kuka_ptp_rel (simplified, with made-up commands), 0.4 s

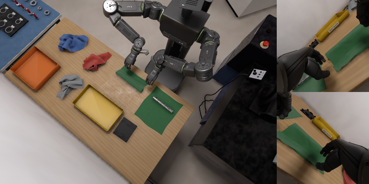R joints 109 55 -122 142 -143 77 -77, 435 -179 896, 12 -1 -99, 99 -9 12, 28, tips 13 19 104, 18 59 105, 3 60 105, -10 60 102, -23 62 92. L joints 113 16 -122 125 48 -71 117, 456 -3 896, 12 -1 -99, -99 10 -12, 28, tips 13 -19 104, 18 -59 105, 3 -60 105, -10 -60 102, -24 -62 92. Torso joints 650. Base. Camera 874 176 2095, -24 -16 -96, -55 84 0

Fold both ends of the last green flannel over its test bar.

R: PTP_REL {A1 4.60, A2 -19.32, A3 -2.52, A4 -6.92, A5 8.20, A6 -1.61, A7 12.07}
R: GRIP(28.3)
L: PTP_REL {A1 3.44, A2 12.26, A3 -6.21, A4 4.08, A5 -2.53, A6 6.62, A7 -6.36}
L: GRIP(28.0)
